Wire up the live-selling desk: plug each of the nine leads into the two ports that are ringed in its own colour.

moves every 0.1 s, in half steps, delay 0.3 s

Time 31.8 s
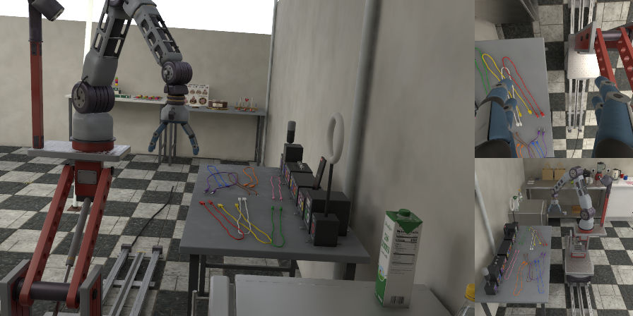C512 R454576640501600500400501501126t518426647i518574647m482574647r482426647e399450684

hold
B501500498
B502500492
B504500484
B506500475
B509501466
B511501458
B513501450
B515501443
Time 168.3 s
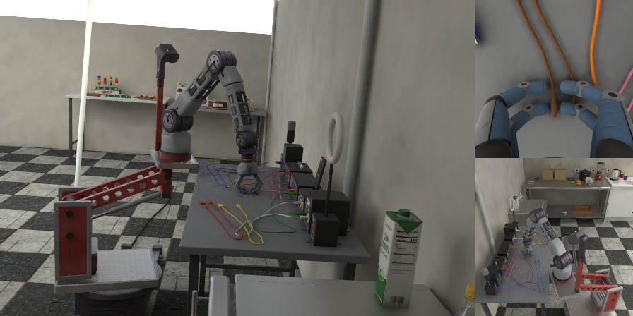C512 R526650772511599497599490514015t519484630i518515631m482516631r482485630e484506804

Rt500503500i500495500m500495500r500505500
Rt500503500i500495500m500495500r500502500
Rt500503501i500495500m500500499r500499500
Rt500504500i500496500
Rt500504500i500494499m500501499
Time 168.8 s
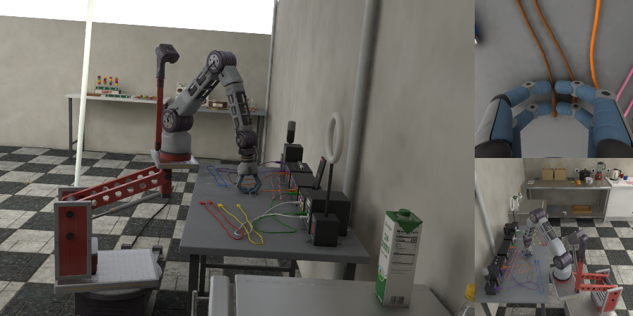C512 R526650772511599497598490514002t519490630i518508631m482510631r482490631e484506804

Rt500505499i500494499
Rt500501499i500497498m500499500r500502499
Rt500504497i500492495m500494498r500507497
Rt500505496m500494497
hold
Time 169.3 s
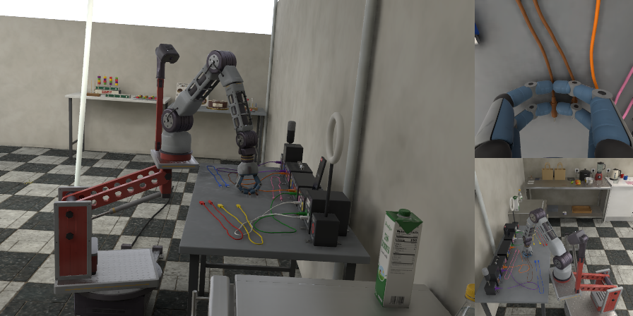C512 R526650772511599498599490514000t519492632i518507633m482511630r482489631e484506804

Ri500491495m500494497r500507497
Rt500506496i500491494m500493496r500508496
Ri500490494m500492496
R500494500t500507496i500489493m500491495r500509495
R501480501t500507495i500488492r500510494
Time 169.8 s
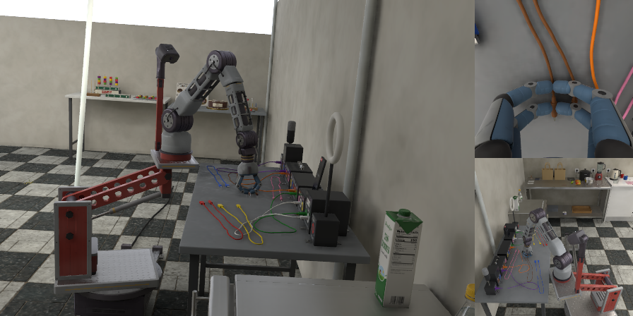C512 R526650772511599497599490514000t519492631i518506632m482510630r482490631e484506804

R503460506501496501500t500508495m500490494r500511494
R505444514501488501500i500487491m500489493r500512493
R510438534500478503500t500509494i500486491m500488493
R515444563499468501500i500485490m500487493r500513492
R520460588500460503500t500510493i500484489m500486492r500514491
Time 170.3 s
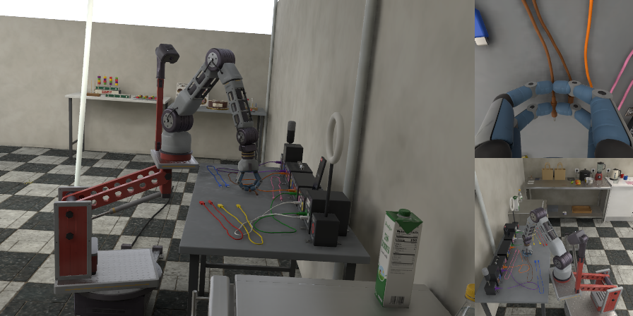C512 R526643773510599498598490517000t519492631i518506632m482510630r482490631e481502808

R522476605500456503500m500486491r500515491
R525486614500452503500t500511492i500483488m500485490r500516490
R525492617500450503500i500482487m500484490
R522496617498450504500t500512492r500517489
R522498617498452504500t500512491i500481486m500483489r500518488
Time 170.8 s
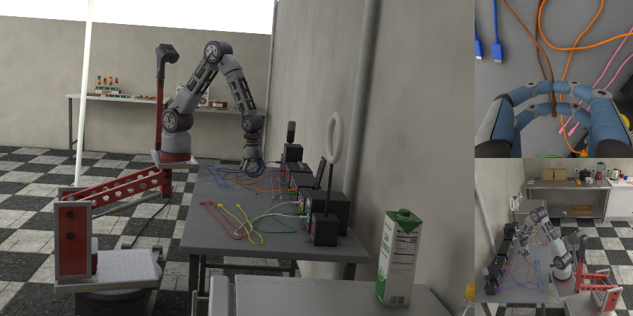C512 R531634798508600501585493553000t519492631i518506632m482510630r482490631e479494823

R522498617499452501500t500513491i500480486m500482488
R523500615499450501500i500479485r500519487
R524500615499450501500t499514490i500479484m500481487r500520486
R526500615499450501500i500478483m500480486
R526502615499452501500t500515489r500521485
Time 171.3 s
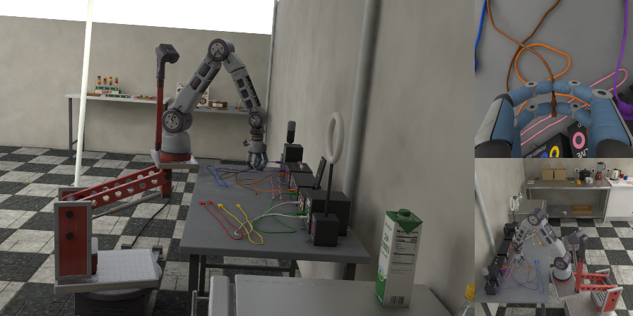C512 R537633827505600501555496584000t519492631i518506632m482510630r482489631e483492838

R529504615499452501500i500477482m500479485r500522485
R532506613499452501500t500515488i500476481m500478484r500523484
R537508606499456501500t500516488m500477484r500523483
R541512588499464501500t500516487i500475480m500477483r500524482
R551520559499472499500t500517487i500474479m500476482r500525481
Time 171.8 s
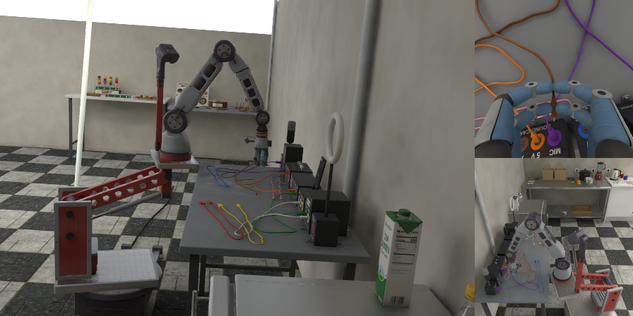C512 R543634853504600500520499598000t519493631i518506632m482510630r482489631e487494853

R554522531499482499500t500517486i500474478
R546518514t500518486i500473478m500475481r500526480
R531510504i500473477m500474480
R514504500t500519485i500472476m500474479r500527479
Ri500471475m500473479r500528478
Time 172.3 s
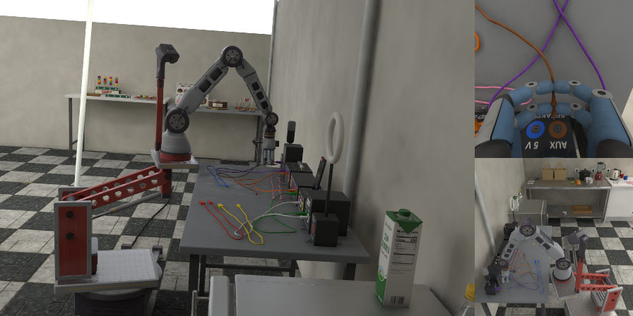C512 R554638867503600499498501600000t519493631i518506632m482510630r482489631e496500861

R500500500501500499500t500519484m500473478r500528477
Rt500520483i500470473m500472477r500529476
hold
Ri500469472m500471476r500530475
Rt500521482i500469471m500470475r500531474
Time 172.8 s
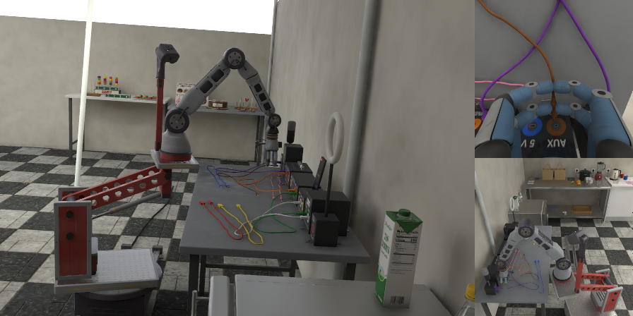C512 R556639867504600500498500600000t519493631i518506631m482510630r482489631e497501861

R508498503500500503500m500470474r500531473
R518498505500500506500t500522481i500468470
R521500505500500506500i500468469m500469473r500532471
R514500503t500523480i500467468m500469472r500533470
R511500500
R511500500t499523479i500466467m500468471r500534469
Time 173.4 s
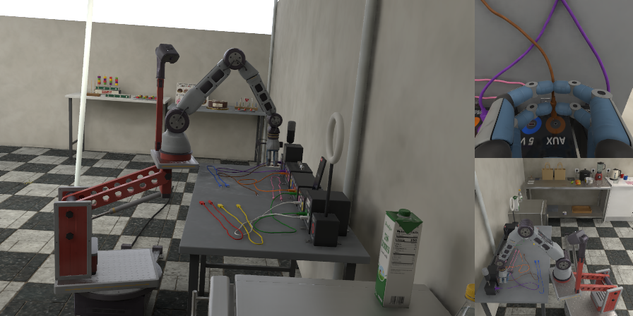C512 R558639868502600500498500600000t519493631i518506631m482509630r482489631e499503861

R510500499i500466466m500467470r500534468
Rt500524478i500465465m500467469r500535467
Rr500535466
Rt501525478i500465464m500466468
Rt500525477i500465463m500466467r500536465
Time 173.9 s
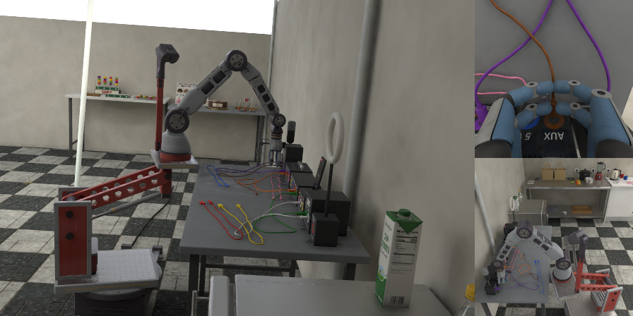C512 R561639868501600500498500600000t518493631i518506631m482510630r482489631e500504861

Rt500525476i500464462m500465466r500536464
R504500499i500464461r500536463
R510500499t500526475i500464460m500465465r500537462
R514500500i500463459m500464464r500537461
R518500499
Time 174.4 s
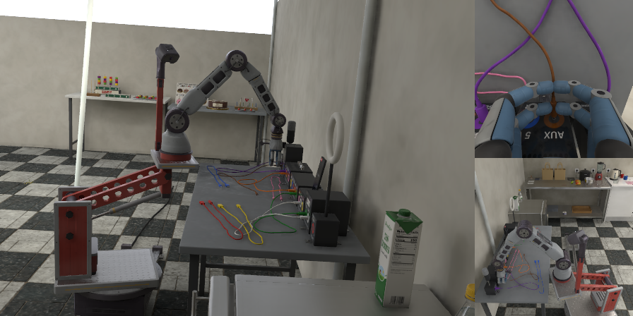C512 R561639868501600500498500600000t519494631i518506631m482510630r482489632e500504861

R521500499t500526474
R521500499
R518498499
hold
R518496499
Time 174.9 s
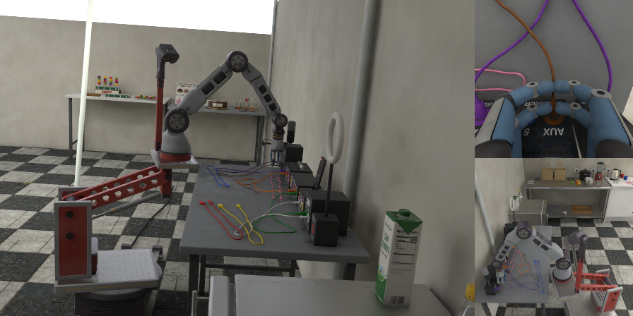C512 R563639869500600500498500600000t519494631i518506631m482509630r482490632e502505861

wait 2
R508496500
R500496500
R499496499
hold
Rm500464463
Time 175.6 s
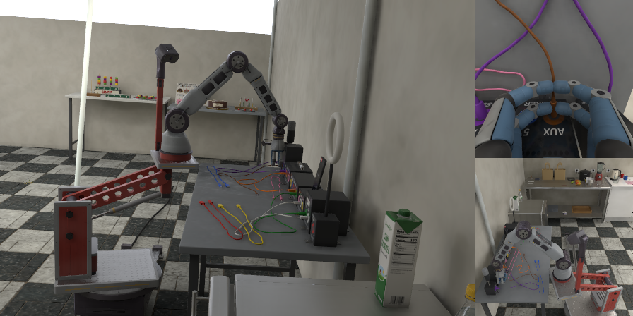C512 R563639869501600500498500600000t519494631i518506631m482509630r482490632e502505861

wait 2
Rt500524477i500466464m500466467r500534465
R503498500t500512488i500480482m500479483r500521482
Rt499496497i500502496m500499497r500502496
Rt499490499i500511499m500507500r500493499
Rt499490500i500513500m500509500r500492499
R500496500m500509501r500492501
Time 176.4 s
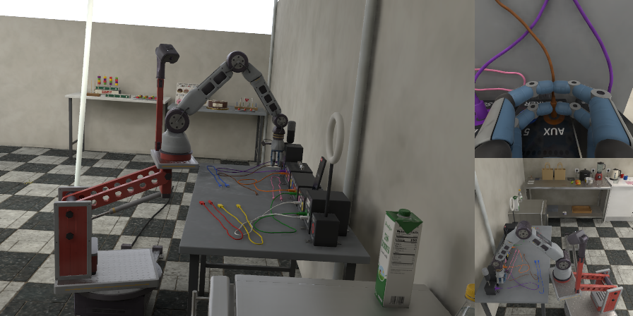C512 R563639869500600500498500600000t519493631i518505631m482509631r482490631e502505861

R492486500t500498501i500504501m500504501r500497501
R484474498m500500501
R476464492500508500500m500499500r500501500
R469464479500516500500
R465474448500528500500
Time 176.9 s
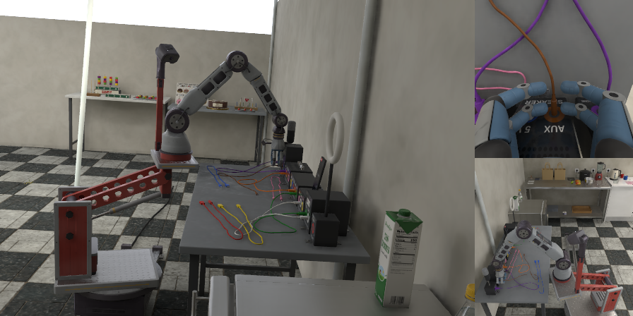C512 R562637868501600500498500600019t518483630i518517630m482518631r482482631e499503861

R466488420500536500500
R466496397500542500500
R466500389499546501500
R467502383499550501500
R468504384499550501500
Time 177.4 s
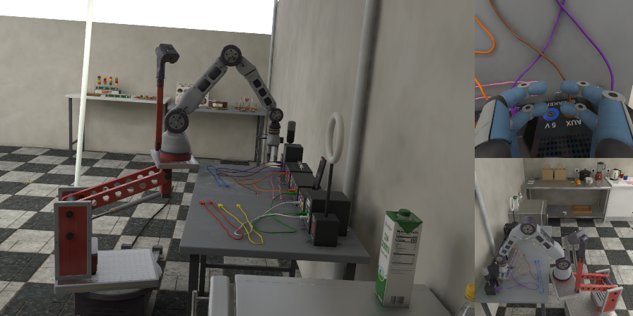C512 R554631854501600500523500597017t518483631i518517630m482517631r482483631e492497853

R467502383500550500500
R468504384500550500500
R469504383500550500500
R469506383499548501500
R469508383499548501500
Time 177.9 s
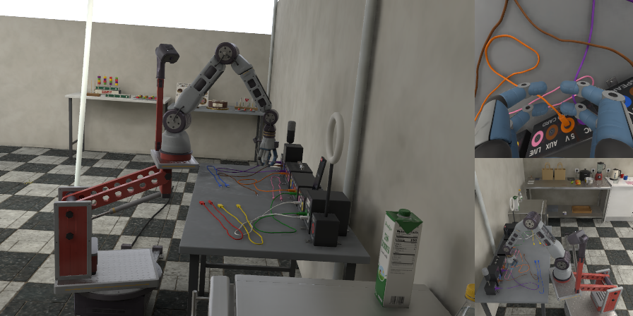C512 R547631827501600500558500581017t518483631i518517630m482517631r482483631e488495839

R468512384499550501500
R468516384500550500500
R469518386500548500500
R472524397499546501500
R476526410499540501500
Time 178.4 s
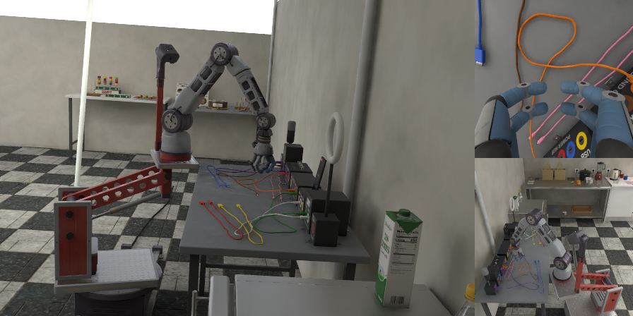C512 R539633798500600500587500549017t518483631i518517630m482517631r482483631e486498823

R482528434499532501500
R487526454499524499500
R494518479
R497506491
R501500501499500501500
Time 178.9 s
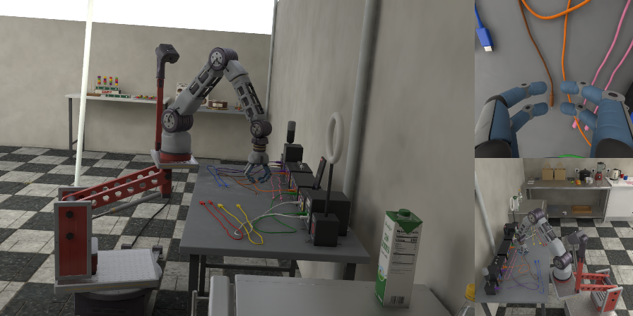C512 R533640776500600501599500517017t518483631i518517630m482517631r482483631e486504810

R501500501
hold
hold
R504514499499500499500
R507530496497500500500
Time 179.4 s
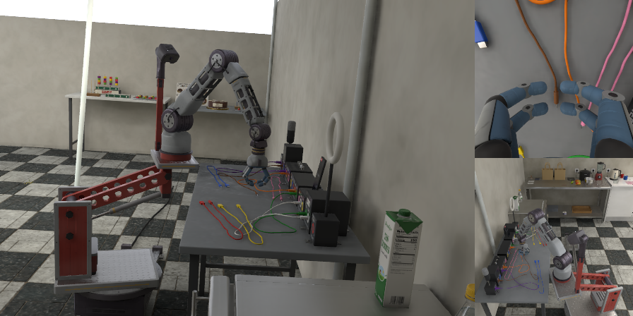C512 R533641774500600500599500513017t518483631i518517630m482517631r482483631e486505809

R506538497496498498500
R501534499496498498500
R500528500
R501522499
R500512500
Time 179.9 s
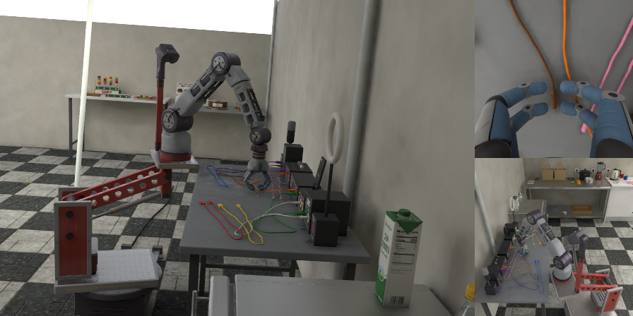C512 R534647773501600497599500514017t518483631i518517630m482517631r482483631e489508808

hold
hold
hold
Rt500503500i500497500m500497500r500504500
Rt500505500i500495500m500495500r500505500
Rr500505500
